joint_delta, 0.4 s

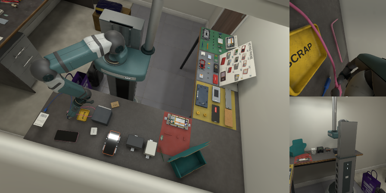R joints 41 84 119 -74 -52, 350 -276 35, -2 -61 -79, 100 -3 0, 4, tips 18 33 107, 19 60 108, 6 44 63. Torso joints 869. Base. Camera 591 208 1102, -45 2 -89, -22 97 14

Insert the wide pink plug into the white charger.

R500469530501500496t501509495i502490495m500501500 B500500500
